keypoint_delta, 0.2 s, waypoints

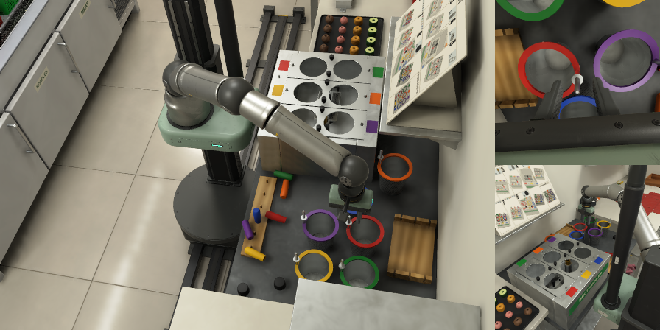R 143 1331 789, 0 100 0, -97 0 26, 40. Base. Camera 1501, -9 80 60, 99 11 0

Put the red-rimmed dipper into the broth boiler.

R500514500500500500500500500 B501500500
